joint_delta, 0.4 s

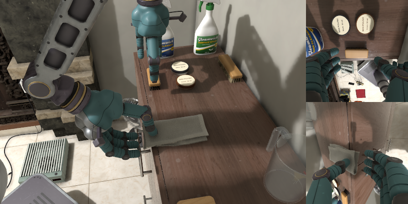R joints 20 64 2 141 -148 77 -4, 484 -357 7, 45 -45 -77, -54 55 -64, 53, tips 0 -41 232, 37 39 235, 0 40 235, -37 39 235. L joints -58 101 -78 64 74 72 40, 740 -216 96, -1 1 -100, -74 -67 0, 131, tips 0 81 232, 37 -78 235, 0 -78 235, -37 -78 234. Torso joints 198. Camera 97 -714 631, 58 46 -67, 59 -81 -4

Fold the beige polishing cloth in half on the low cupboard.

R501482499500500485492483t500510500i500492500m500492500r500490500 L500500500500500500500501t500501500i500500500m500500500r500500500
